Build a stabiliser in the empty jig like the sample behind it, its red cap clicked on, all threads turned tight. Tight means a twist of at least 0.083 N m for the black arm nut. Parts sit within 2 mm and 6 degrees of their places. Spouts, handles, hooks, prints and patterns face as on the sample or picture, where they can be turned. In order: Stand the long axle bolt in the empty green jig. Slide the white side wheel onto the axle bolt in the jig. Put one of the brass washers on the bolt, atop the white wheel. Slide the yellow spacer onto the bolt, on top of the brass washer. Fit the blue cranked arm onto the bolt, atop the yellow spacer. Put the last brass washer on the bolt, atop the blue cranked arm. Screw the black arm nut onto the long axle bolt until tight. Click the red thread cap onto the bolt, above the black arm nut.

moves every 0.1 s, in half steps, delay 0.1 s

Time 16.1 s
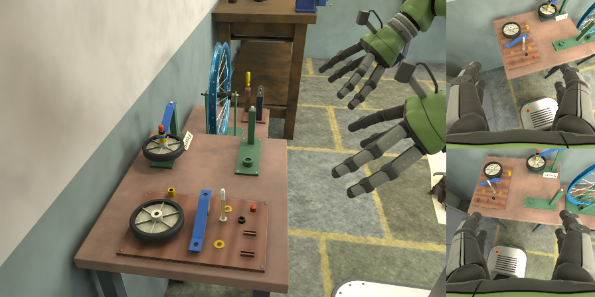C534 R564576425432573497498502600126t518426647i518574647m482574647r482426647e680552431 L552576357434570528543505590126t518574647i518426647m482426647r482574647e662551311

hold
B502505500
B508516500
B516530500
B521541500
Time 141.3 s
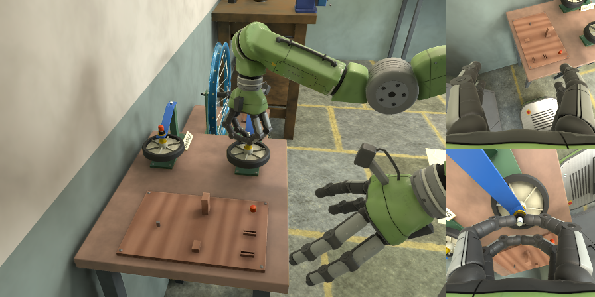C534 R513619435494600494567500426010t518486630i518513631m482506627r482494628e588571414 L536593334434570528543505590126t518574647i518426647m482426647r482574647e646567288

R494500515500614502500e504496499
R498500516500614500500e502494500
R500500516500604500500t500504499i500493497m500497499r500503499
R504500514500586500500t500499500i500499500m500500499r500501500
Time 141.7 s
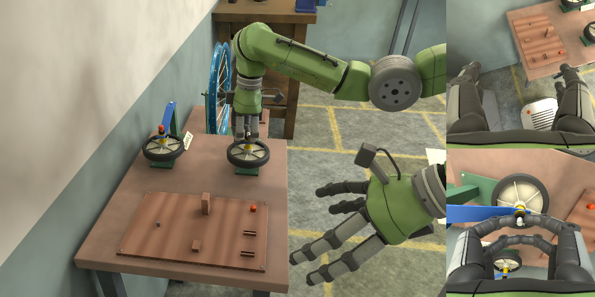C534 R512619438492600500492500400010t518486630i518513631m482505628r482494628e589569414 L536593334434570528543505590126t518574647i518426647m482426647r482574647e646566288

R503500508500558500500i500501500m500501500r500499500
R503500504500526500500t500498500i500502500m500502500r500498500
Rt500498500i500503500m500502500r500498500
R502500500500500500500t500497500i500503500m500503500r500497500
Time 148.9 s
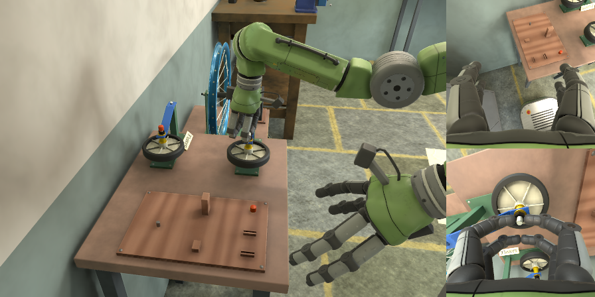C534 R512619440492600503459500409012t518485630i518513631m482508628r482492628e589568414 L536593334434570528543505590126t518574647i518426647m482426647r482574647e646567288

Rt500496500i500503500m500504500r500497500
Rt500494500i500507500m500510501r500490501
Rt500496500i500507500m500510502r500490502
Rt500498500i500504500
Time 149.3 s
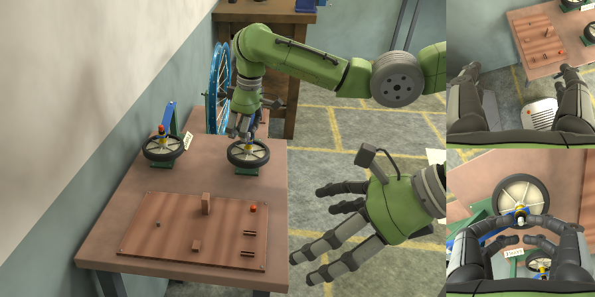C534 R512619440493600503458500409022t518480630i518518631m482514629r482486629e589568414 L536593335434570528543505590126t518574647i518426647m482426647r482574647e646567288

hold
R499498496500482500500m500502501r500498501
R499498492500450500500
R498500488500418500500
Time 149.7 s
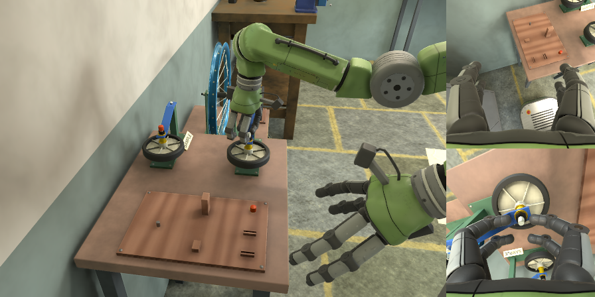C534 R512619439493600503467500406026t518479630i518521631m482520630r482480630e589568414 L536593334434570528543505590126t518574647i518426647m482426647r482574647e646567288

R500502484500398500500
R504502483500388500500e498520502 Le500498500
R506502483498384500500
R508500487498384500500
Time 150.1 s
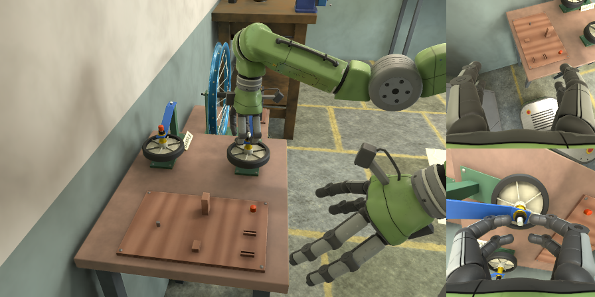C534 R512619436493600497539500408026t518479630i518521631m482520631r482480631e589571414 L536593334434570528543505590126t518574647i518426647m482426647r482574647e646566288

R513502488500384500500
R517500490500384502500t500506500i500495500m500495500r500505500
R519500491500384500500
R518500496500394500500i500495500m500495500r500505500
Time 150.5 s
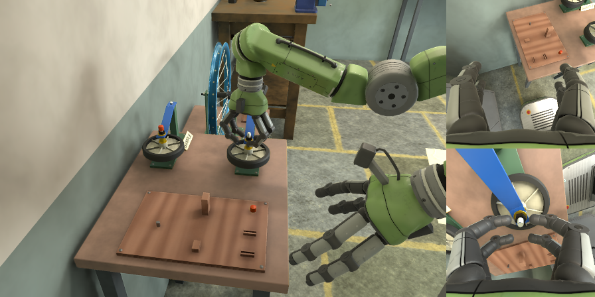C534 R515620434497600492595500468021t518482631i518519631m482518631r482482631e588573414 L536593335434570528543505590126t518574647i518426647m482426647r482574647e646566288

R512500498500412500500t500498500i500495500m500495500r500505500
R510502501500440500500i500495500m500495500r500505500
R506500501500472500500i500495500m500495500r500505500
Ri500495500m500495500r500505500
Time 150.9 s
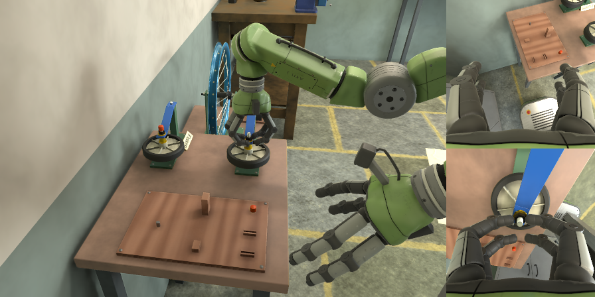C534 R518620433502600492597500523015t518482631i518513631m482512631r482488631e588575414 L536593335434570528543505590126t518574647i518426647m482426647r482574647e646566288

Ri500501500m500495500r500505500
Rm500495500r500505500
Rt500503500i500499500m500499500r500501500
R498500500500510500500t500508497i500490495m500493495r500507495
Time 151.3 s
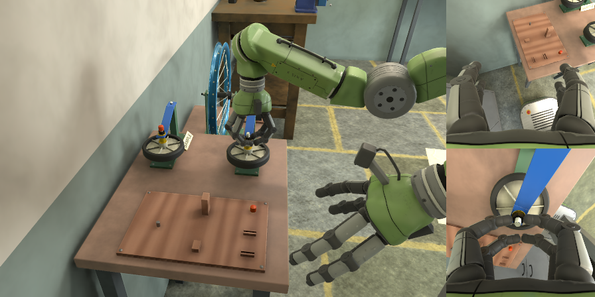C534 R518620433502600492597500524016t518481631i518513631m482507631r482493631e588574414 L536593334434570528543505590126t518574647i518426647m482426647r482574647e646566288

R496500499500528500500t500513494i500482490m500486490r500514490
R494500499500546500500t500515492i500478486m500481486r500518486
R494498499500558500500m500483488r500517488
R492498501500564500500i500478486m500482488r500518488
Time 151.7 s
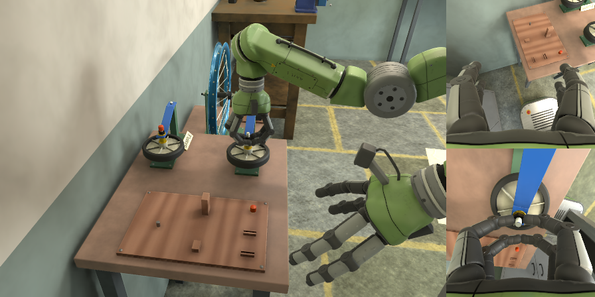C534 R517620433500600492600500500010t518485630i518511631m482505629r482495629e588574414 L536593335434570528543505590126t518574647i518426647m482426647r482574647e646566288

R490498501500564500500
R490500503500558500500
R492500503500548502500
R496500503500532502500
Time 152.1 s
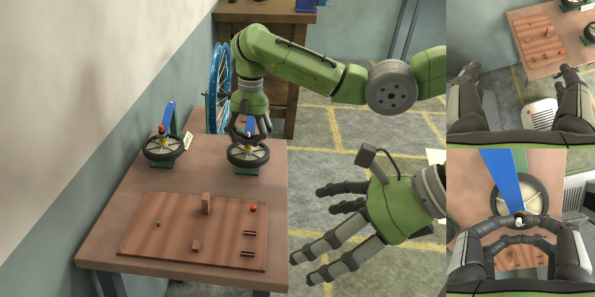C534 R514620434497600492590500457010t518485631i518511631m482505629r482495629e588572414 L536593334434570528543505590126t518574647i518426647m482426647r482574647e646566288

R500500500500516500500
hold
hold
hold
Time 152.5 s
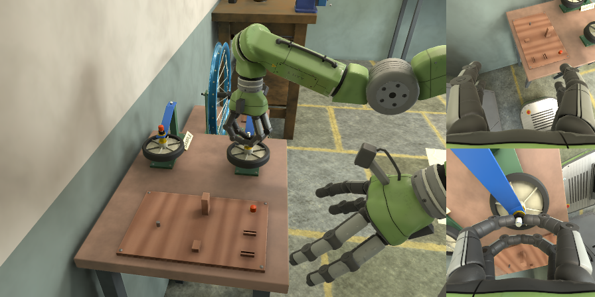C534 R514620434496600493585500447010t518485630i518511631m482505629r482495629e588572414 L536593334434570528543505590126t518574647i518426647m482426647r482574647e646566288

R498500502500516502500
R497500505500536502500
R495500507500550500500
R495500507500556500500
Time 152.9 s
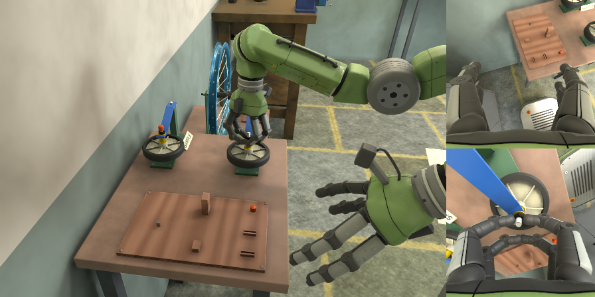C534 R514620435494600494572500430010t518485631i518511631m482505629r482495629e589572414 L536593334434570528543505590126t518574647i518426647m482426647r482574647e646566288

R495500507500552500500
R497500506502540500500e500502500
R498500502500522500500
hold
